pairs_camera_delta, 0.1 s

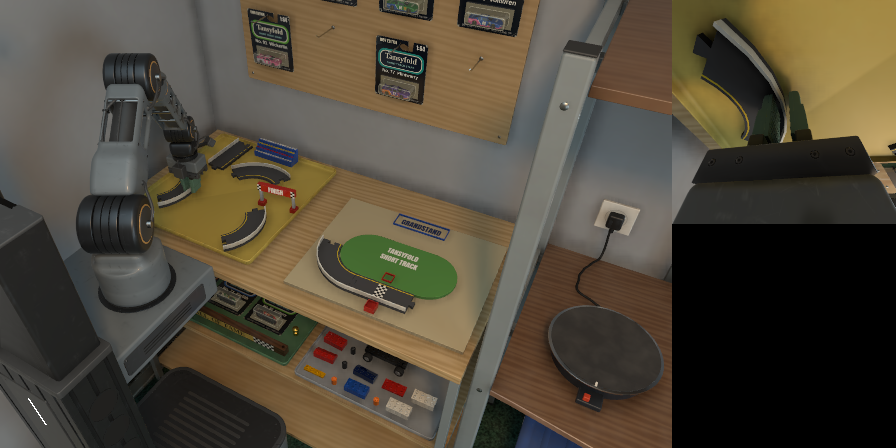R -418 -112 1588, 1 76 66, 94 23 -27, 16. Base. Camera 975, 0 -76 -65

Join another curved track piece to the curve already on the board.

position x=+0 y=+0 z=+0 rotation rx=+0.1 ry=+0.0 rz=+0.0 grip=-5 | base forward=+0 left=+0 turn_left=+0.0
